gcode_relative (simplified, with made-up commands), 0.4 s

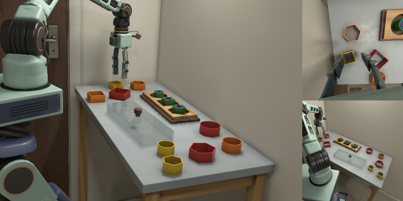R 598 250 86, 1 0 -100, -12 -99 0, 67. Base. Camera -462 -1088 522, 65 69 -31, 74 -67 6

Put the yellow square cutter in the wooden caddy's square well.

G91 G1 X-4.2 Y17.2 Z-16.6 A0.0 B0.1 C0.8 S66.9
